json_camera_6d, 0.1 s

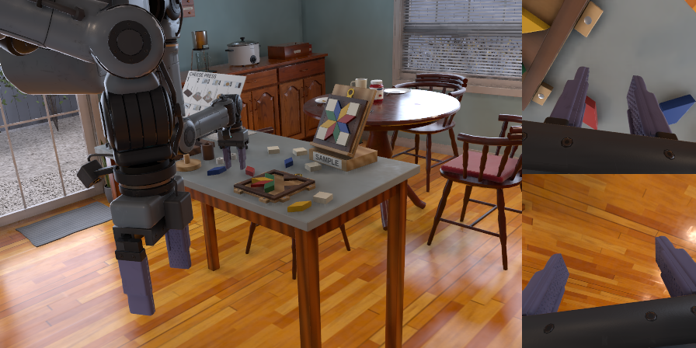R -123 131 630, 7 94 34, 28 -34 90, 94. L -87 -31 1743, 7 94 33, -94 -5 35, 43. Base. Camera 607, -7 -94 -34
{"right": {"position": [-0.123, 0.131, 0.630], "rotation": [-0.959, -0.034, 0.281, 0.276, -0.341, 0.899], "gripper": 0.094}, "left": {"position": [-0.087, -0.031, 1.743], "rotation": [-0.342, 0.332, -0.879, -0.937, -0.051, 0.346], "gripper": 0.043}, "base": [0.000, 0.000, 0.000]}

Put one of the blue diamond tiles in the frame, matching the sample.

{"right": {"position": [-0.123, 0.131, 0.630], "rotation": [-0.959, -0.034, 0.281, 0.276, -0.341, 0.899], "gripper": 0.094}, "left": {"position": [-0.119, -0.043, 1.782], "rotation": [-0.426, 0.335, -0.840, -0.902, -0.089, 0.422], "gripper": 0.043}, "base": [0.000, 0.000, 0.000]}
